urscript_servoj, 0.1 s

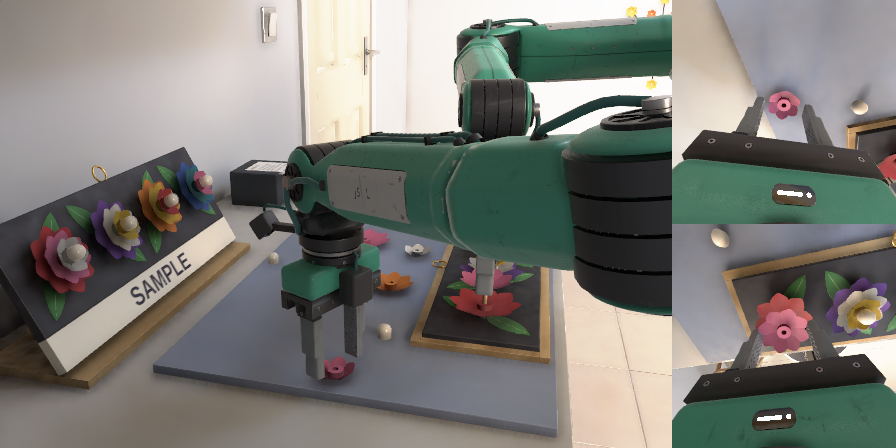R joints 87 -3 -95 96 -93 85 -81, 432 158 86, -1 0 -100, 0 -100 0, 62. L joints 82 55 -94 100 84 -81 19, 585 324 38, -1 1 -100, -44 -90 0, 53. Torso joints 587. Base. Camera 390 943 418, 28 -90 -33, -96 -29 -2
servoj([1.5238, -0.0449, -1.6579, 1.6803, -1.6233, 1.4842, -1.4159]) # right
rq_move(110) # right
servoj([1.4324, 0.9619, -1.6367, 1.7427, 1.4602, -1.4183, 0.3398]) # left
rq_move(132) # left
set_torso([0.587])
set_base([0.000, 0.000, 0.0000])

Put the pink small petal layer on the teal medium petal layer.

servoj([1.5165, -0.0449, -1.6656, 1.6781, -1.6313, 1.4776, -1.4168]) # right
rq_move(119) # right
servoj([1.4226, 0.9600, -1.6390, 1.7385, 1.4532, -1.4085, 0.3388]) # left
set_base([0.000, 0.000, -0.0001])
